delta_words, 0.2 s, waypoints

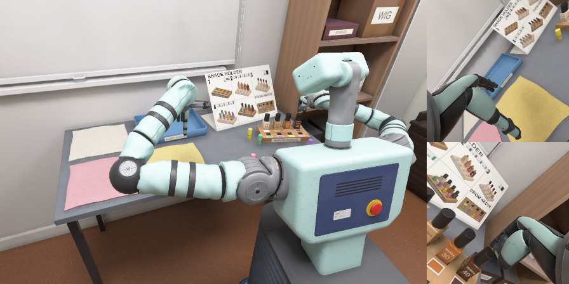R 457 570 1144, -4 93 36, -10 -36 93, 0, tips 17 37 68, 14 40 104, 6 37 63. L -92 475 794, 0 100 0, 25 0 -97, 81, tips 13 10 103, 18 -89 104, 3 -89 105. Base. Camera 707, 2 56 83, 100 -4 0

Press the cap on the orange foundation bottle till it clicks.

R left 19 near 1t501500501i499500500m500500500 L down 1 tipaway 0 B500500500
